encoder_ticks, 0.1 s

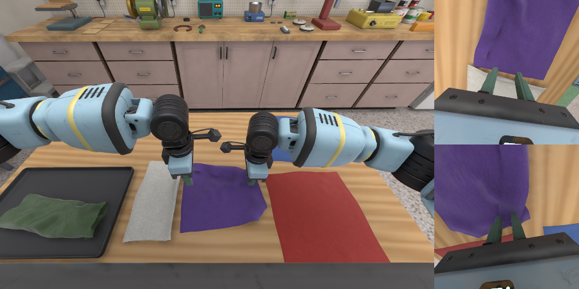R joints 98 31 -89 107 76 -88 -13, 444 -108 879, 0 -1 -100, 100 -1 0, 20. L joints 111 30 -95 112 87 -83 -3, 421 80 940, 0 -5 -100, -100 -6 0, 37. Torso joints 447. Base. Head 0 49. Camera 169 0 1358, 66 0 -75, 0 -100 0
3160,2396,1031,3261,2917,1047,1897,20,3306,2384,970,3328,3041,1107,2012,37,447,0,0,2048,2047,2602

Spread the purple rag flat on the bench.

3160,2394,1032,3250,2919,1048,1889,12,3306,2384,970,3328,3041,1107,2012,37,447,0,0,2048,2048,2601
